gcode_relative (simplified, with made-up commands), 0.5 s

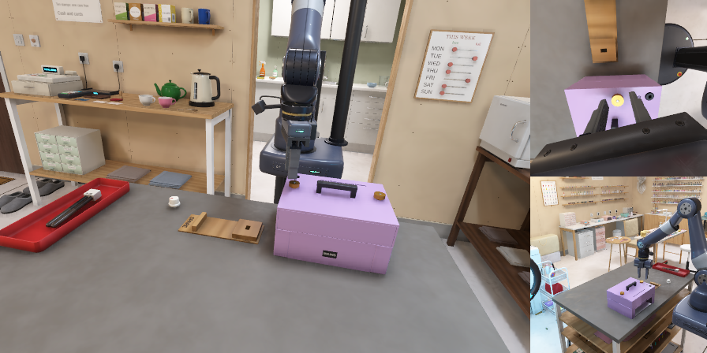R 447 31 1037, 0 0 -100, -97 -26 0, 40. Base. Camera 1094 84 1290, -91 -16 -39, -20 98 6

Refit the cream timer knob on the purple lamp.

G91 G1 X-7.2 Y-107.3 Z-22.1 A0.3 B-0.1 C25.8 S39.6
